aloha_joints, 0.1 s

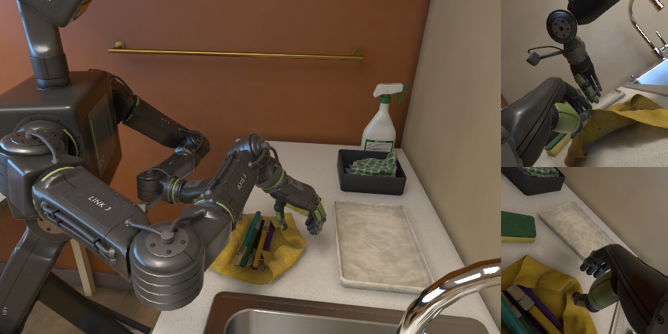R joints 77 44 -78 112 48 -78 70, 522 -140 986, 3 7 -100, 100 0 3, 41, tips 15 19 124, 21 75 125, 4 75 125, -12 76 122, -28 78 109. L joints 50 14 -99 125 -41 -89 82, 385 -97 986, 73 -30 -61, -56 23 -79, 0, tips 16 -46 122, 22 -58 125, 4 -54 124, -13 -52 122, -27 -53 109. Torso joints 441. Base. Camera 341 -809 1483, 10 88 -46, 99 -11 0
[0.877, 0.250, -1.722, 2.187, -0.722, -1.550, 1.435, 0.00, 0.016, -0.046, 0.122, 0.022, -0.058, 0.125, 0.004, -0.054, 0.124, -0.013, -0.052, 0.122, -0.027, -0.053, 0.109, 1.348, 0.773, -1.365, 1.963, 0.834, -1.357, 1.225, 0.43, 0.015, 0.019, 0.124, 0.021, 0.075, 0.125, 0.004, 0.075, 0.125, -0.012, 0.076, 0.122, -0.028, 0.078, 0.109, 0.441, 0.000, 0.000, 0.000]

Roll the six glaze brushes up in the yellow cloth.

[0.877, 0.250, -1.723, 2.188, -0.722, -1.550, 1.434, 0.00, 0.017, -0.059, 0.115, 0.020, -0.046, 0.121, 0.005, -0.051, 0.123, -0.013, -0.052, 0.122, -0.027, -0.053, 0.109, 1.351, 0.786, -1.365, 1.962, 0.866, -1.306, 1.123, 0.43, 0.015, 0.018, 0.124, 0.021, 0.075, 0.125, 0.004, 0.075, 0.125, -0.012, 0.076, 0.122, -0.028, 0.078, 0.109, 0.441, 0.000, 0.000, 0.000]
